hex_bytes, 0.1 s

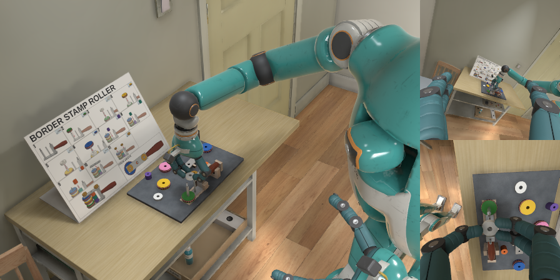R -101 914 996, -1 100 0, -81 -1 58, 18, tips 0 -19 129, 12 15 131, -12 16 131. L 124 601 501, -69 7 72, 63 -43 65, 126, tips 0 75 145, 12 -74 147, -12 -74 147. Base. Camera 993, -3 62 78, 100 5 0

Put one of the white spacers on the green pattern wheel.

8008008007FE80180CF95800800800800800800800800800800800800800800800000800800800800800800800800800800800800
